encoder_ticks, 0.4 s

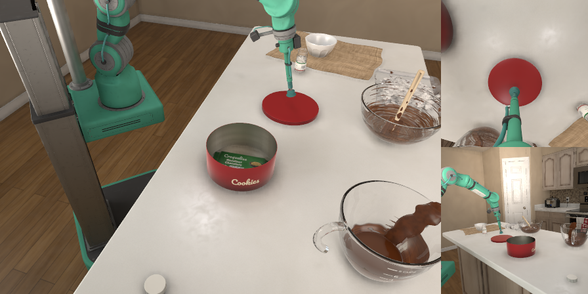R joints 35 15 16 87 -15 57 -36, 564 -351 56, 18 -13 -97, 24 97 -8, 40. Torso joints 526. Camera -87 -1116 663, 34 68 -65, 90 -45 0
2444,2223,2234,3036,1875,2691,1636,40,526

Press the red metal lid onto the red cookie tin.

2446,2357,2191,2919,1817,2880,1571,0,526
